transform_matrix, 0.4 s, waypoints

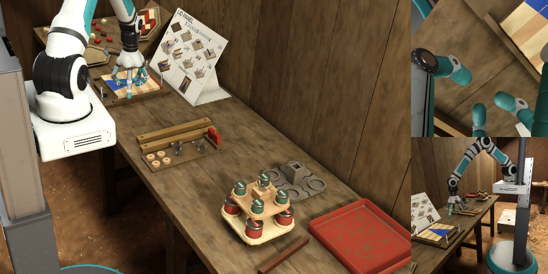R 408 446 922, -3 3 -100, 100 -9 -3, 39, tips 0 -28 133, 111 -36 131, 16 22 133, -16 22 132, -113 -37 129. Base. Camera -169 -1157 1827, 42 72 -56, 88 -47 5
matrix: 0.094 0.995 -0.029 0.408 0.995 -0.093 0.029 0.446 0.026 -0.031 -0.999 0.922; gripper: 0.039; thumb: 0.000 -0.028 0.133; index: 0.111 -0.036 0.131; middle: 0.016 0.022 0.133; ring: -0.016 0.022 0.132; little: -0.113 -0.037 0.129
base: 0.000 0.000 0.000

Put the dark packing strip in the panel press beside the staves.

matrix: 0.284 0.956 -0.067 0.421 0.959 -0.282 0.038 0.301 0.017 -0.075 -0.997 0.942; index: 0.113 -0.037 0.129; ring: -0.016 0.021 0.132
